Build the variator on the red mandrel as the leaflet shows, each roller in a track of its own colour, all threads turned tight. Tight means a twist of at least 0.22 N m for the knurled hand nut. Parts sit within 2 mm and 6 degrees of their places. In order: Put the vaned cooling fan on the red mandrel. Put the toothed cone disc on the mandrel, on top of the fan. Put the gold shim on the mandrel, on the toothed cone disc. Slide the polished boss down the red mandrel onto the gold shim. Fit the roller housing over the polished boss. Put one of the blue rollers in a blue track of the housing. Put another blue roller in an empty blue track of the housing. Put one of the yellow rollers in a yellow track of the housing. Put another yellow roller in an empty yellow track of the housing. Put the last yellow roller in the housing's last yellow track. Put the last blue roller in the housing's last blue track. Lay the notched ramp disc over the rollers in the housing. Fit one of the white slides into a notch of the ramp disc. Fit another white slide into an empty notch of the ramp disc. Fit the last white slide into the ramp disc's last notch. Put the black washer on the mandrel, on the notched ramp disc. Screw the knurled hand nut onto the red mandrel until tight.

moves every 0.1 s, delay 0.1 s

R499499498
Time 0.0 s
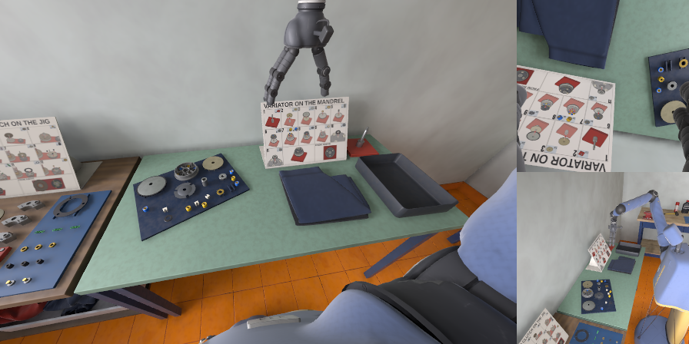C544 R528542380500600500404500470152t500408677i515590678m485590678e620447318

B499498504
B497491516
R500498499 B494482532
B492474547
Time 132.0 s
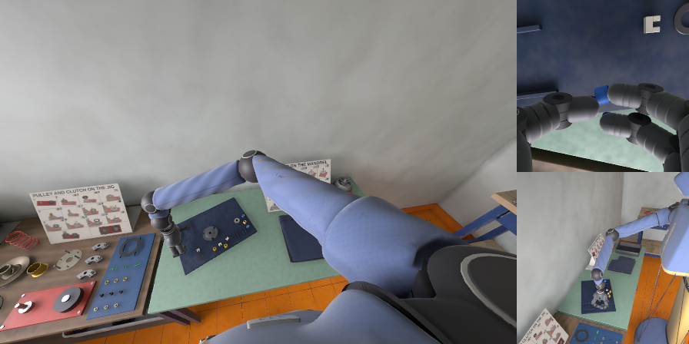C544 R397724344500600500538500407004t500485659i515513661m485508659e496602365

R505491500e502488506
R513485502500499500500e508477513
R528484506499498500500e523478519
R543488509499497499500
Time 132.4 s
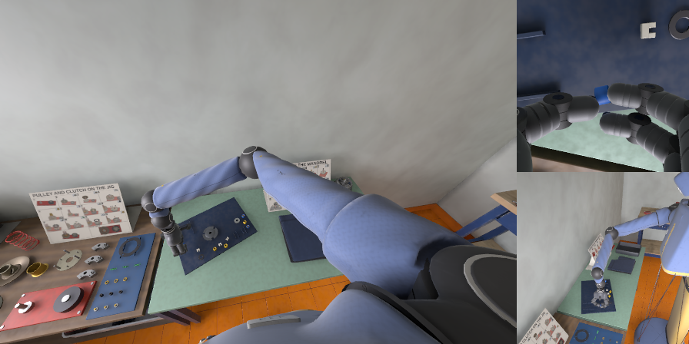C544 R399721345500600500538500408004t500485659i515513661m485508659e498597368

R552489511498497499500
R553489512498497500500
R555489512498498500500
R554488511498497499500
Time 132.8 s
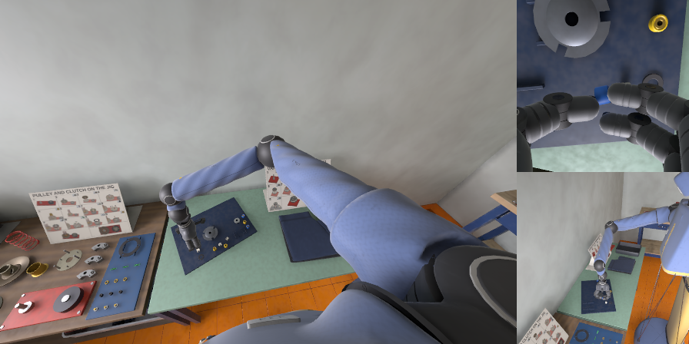C544 R419717349500600499542499409003t500485659i515513661m485508659e515592377

R553488511498497499500
R552489512498497499500e550487511
R553489512498497499500e550486509
R553489511498497499500e550486507
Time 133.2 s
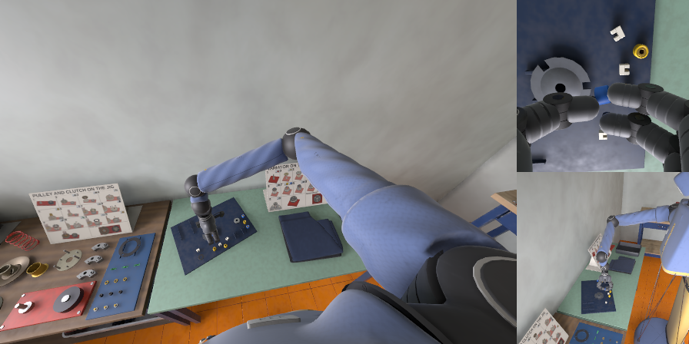C544 R441712354500600497546497411003t500485659i515513661m485508659e538587383

R555489511498497499500
R553488511498497499500
R552488511498497499500
R552489511498497499500
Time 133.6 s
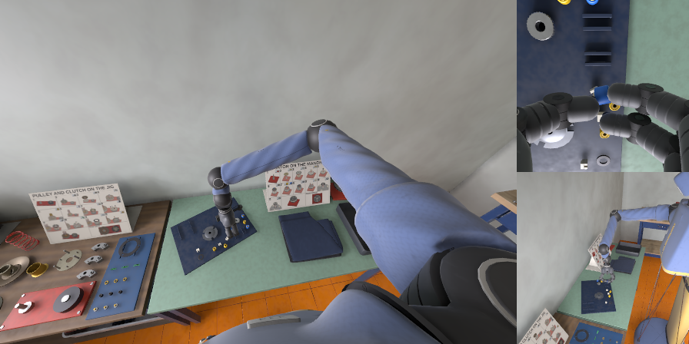C544 R463708360501600494550495413003t500485659i515513661m485508659e560581385

R553488512499497499500
R553488512499497499500e552482494
R553489511498497499500
R553490511498497499500
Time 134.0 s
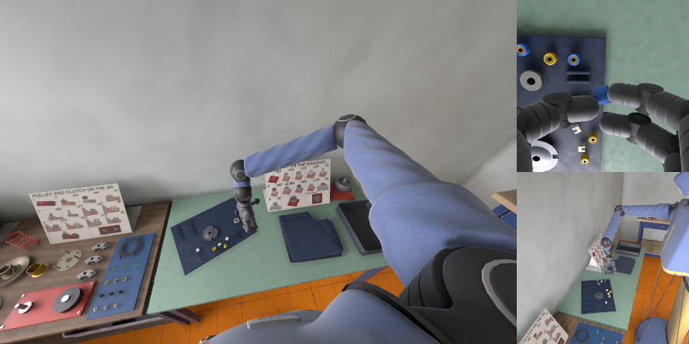C544 R485703365501600493553493416003t500485659i515513661m485508659e582575383

R553490512498498499500
R554490512499498499500
R554492512499497499500e550487482
R553493512498497499500e548486481
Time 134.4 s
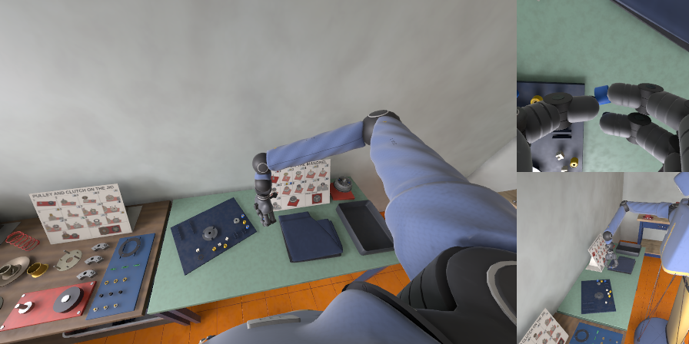C544 R508700370502600491556491418003t500485659i515513661m485508659e604570378

R553493513498497499500e545486480
R554495514499497499500e544488478
R554495514499497500500
R553496514498497500500
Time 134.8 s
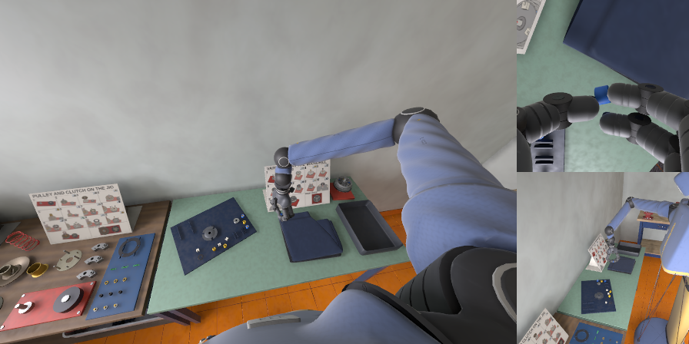C544 R530698376503599489560489421003t500485659i515513661m485508659e622564369

R554497514498497499500
R553497514499497499500
R552497514499497499500e529493478
R553497514499497499500e528490478
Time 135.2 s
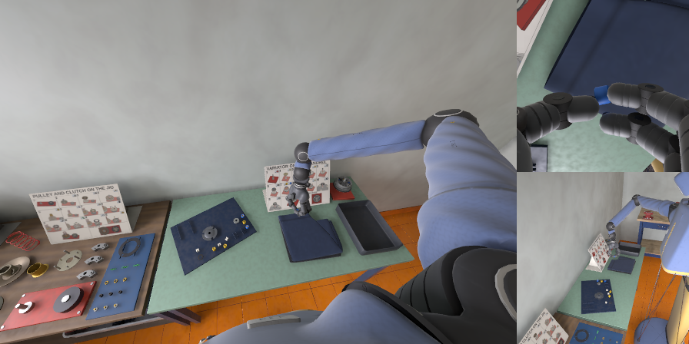C544 R552697383503599487564488424003t500485659i515513661m485508659e638561359

R553497515499497499500
R554497515499498499500
R553497514499498500500
R553497514499497500500e519495481
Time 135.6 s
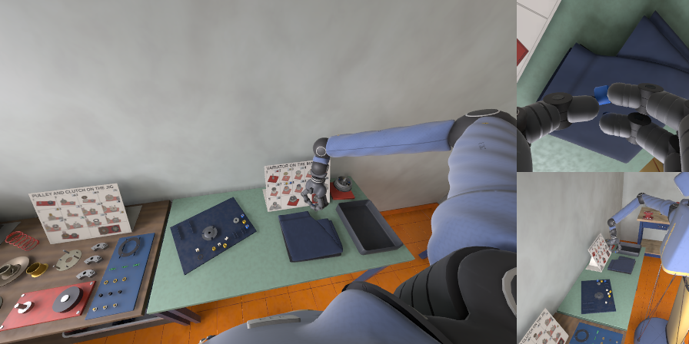C544 R575696390504599485566486427003t500485659i515513661m485508659e649557350

R553497515499497500500e514495486
R552497515499497499500
R553498514499497499500
R553497515499497499500
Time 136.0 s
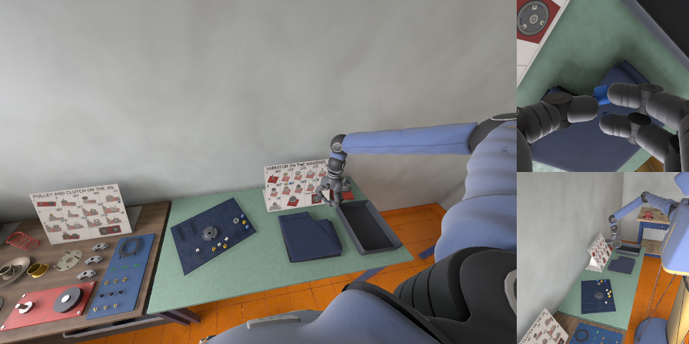C544 R597696397504598483570485430003t500485659i515513661m485508659e656556342

R552497519499497499500
R549498524498497500500e496499505
R543498531498496500500
R539498538499496499500
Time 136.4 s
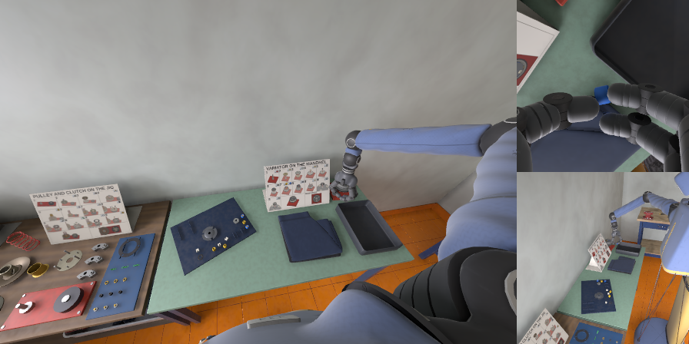C544 R618696405504598481573483433003t500485659i515513661m485508659e659556339

R532498543499497499500
R524499546499497499500
R517499548499497499500
R510500545500497499500
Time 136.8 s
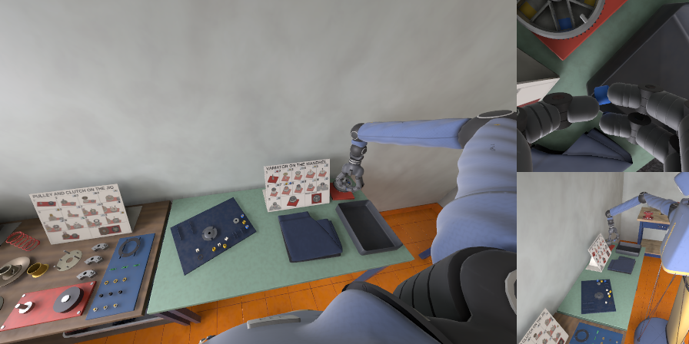C544 R633696423505597478576482437003t500485659i515513661m485508659e650557349

R504499536500497499500
R501499525
R499499513
hold
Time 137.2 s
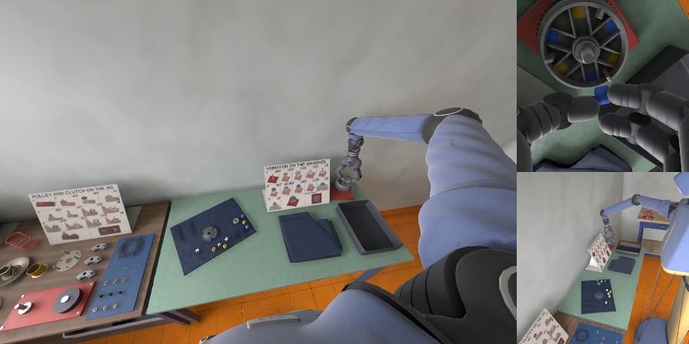C544 R636697438505597477578481440003t500485659i515513661m485508659e635560360

hold
hold
hold
hold
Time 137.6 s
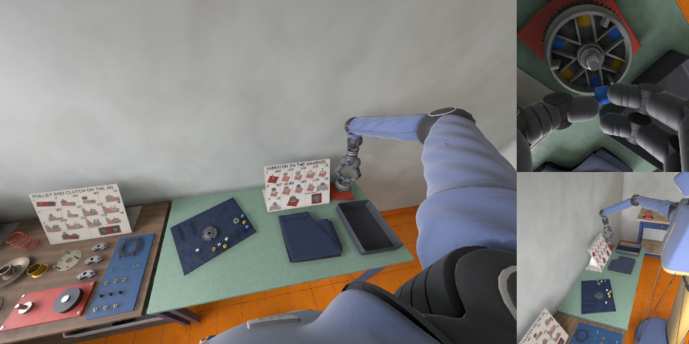C544 R636697440506597477578481440003t500485659i515513661m485508659e634561361

hold
R498497498
hold
Rt500503498i500494497m500499500
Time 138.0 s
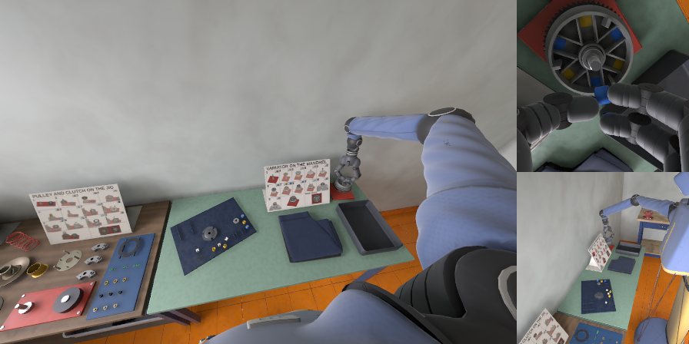C544 R636697440506597477578481440003t500485659i515513661m485508659e634561361

hold
hold
R500506498
R500514497500499500500
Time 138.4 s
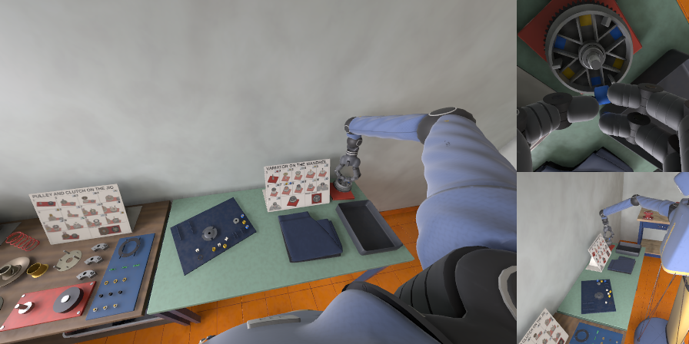C544 R636697440506597477578481440003t500485659i515513661m485507659e634561361

R500517497
R499514497
R499511497
R499508498e488509507
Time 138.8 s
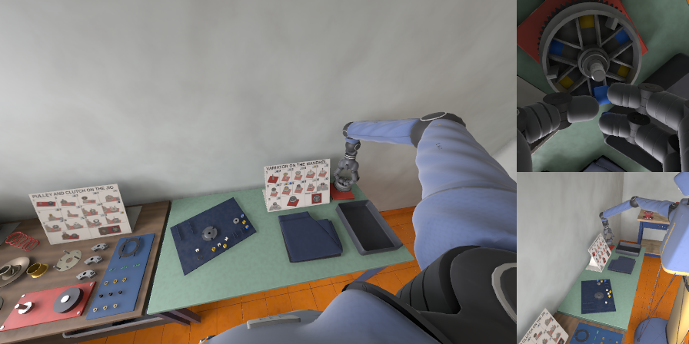C544 R636704439506597477579481441003t500485659i515513661m485507659e632565362

R499505498
R499501498
R499500499
R498499499
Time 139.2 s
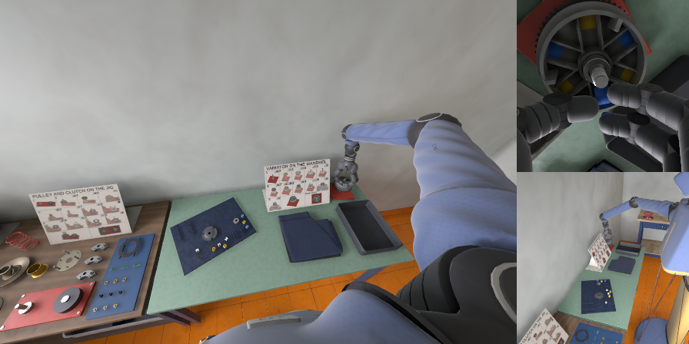C544 R636707439506597477578481441003t500485659i515513661m485507659e631566363

R497499499501499501500
R498499499502500503500
R500499498503500506500
R502499497505500510500
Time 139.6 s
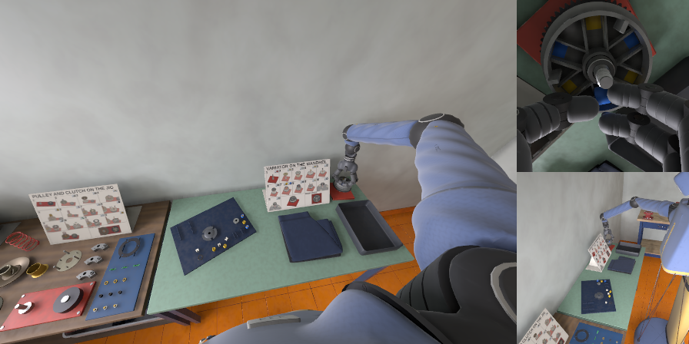C544 R636707440504598479579484441003t500485659i515513661m485507659e632566362

R502500496505500509500
R502499496503500506500
R499498498502500503500
hold
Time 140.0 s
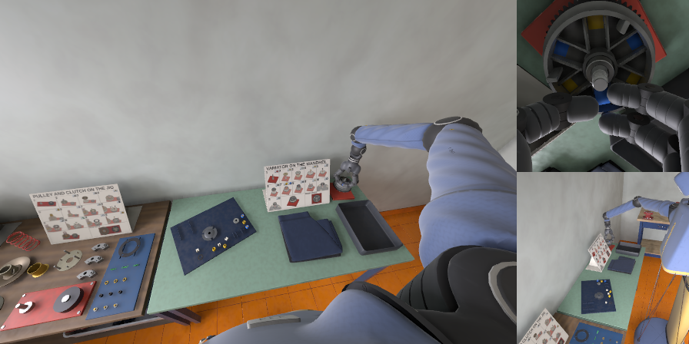C544 R636708440493598484581496441003t500485659i515513661m485507659e639566357

hold
hold
R500498498
hold
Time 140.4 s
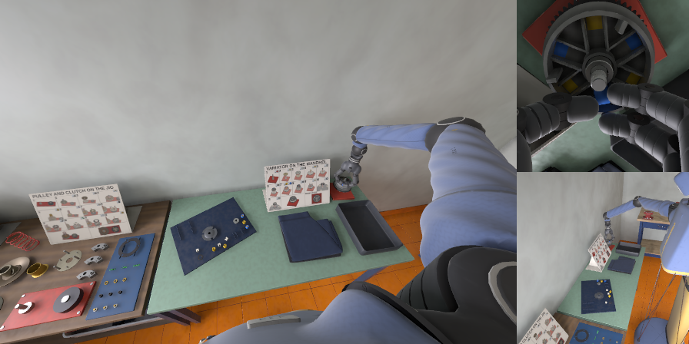C544 R636707439493599485580497441003t500484659i515513661m485507659e640565356

R500498497
R500498497
hold
hold
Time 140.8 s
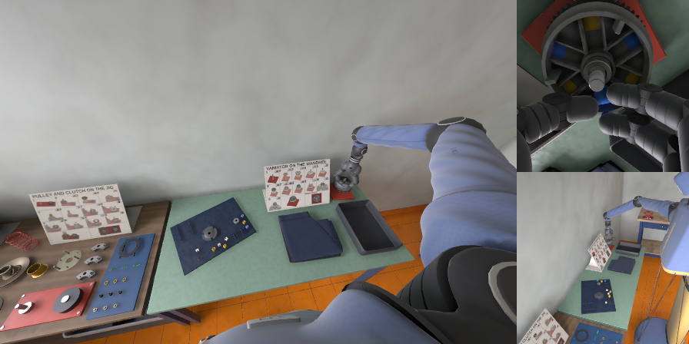C544 R636707439493599485580497441003t500484659i515513661m485507659e640565356

hold
Rt500502499i500497499
Rt500499500i500501500
Rt500498500i500502500m500502500
Rt500497500i500504500m500504500
Rt500496500i500505500m500505500
Ri500505500m500504500
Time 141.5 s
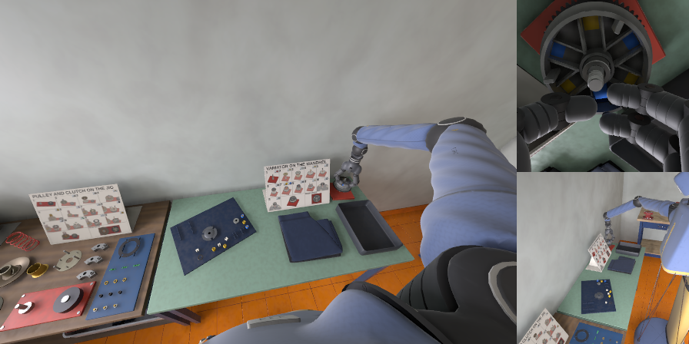C544 R636707439493599485580497441006t500482659i515514660m485508658e640565356

Rt500499500i500504500
Ri500504501
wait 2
R499495498
R499490498
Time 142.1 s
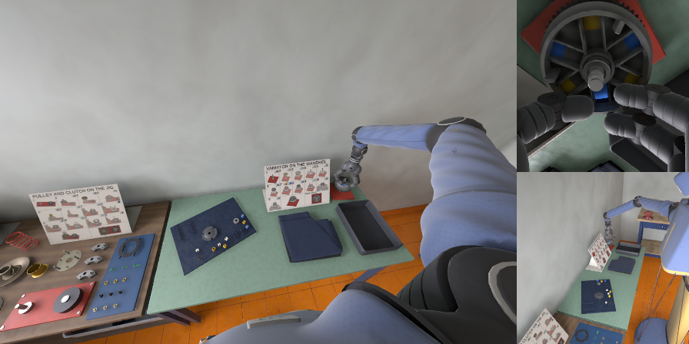C544 R636708439493599485580497441013t500480659i515519661m485512659e640565356

R499483498
R499477498i500499500m500504501
R500476498i500498500
R500478499i500498499m500504501
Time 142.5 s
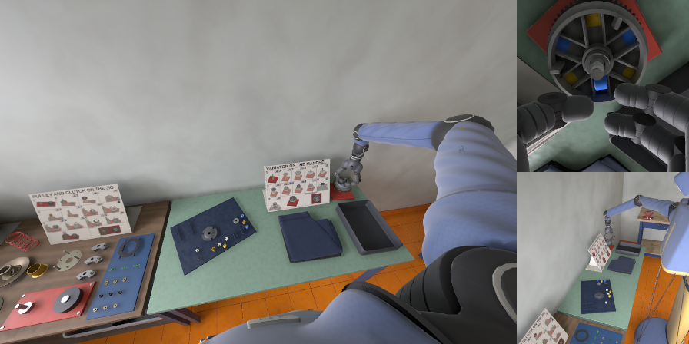C544 R636702439493599485580497441014t500480659i515520661m485513659e643562354

R499486499t500501500
R499493499
hold
R499498498m500501501
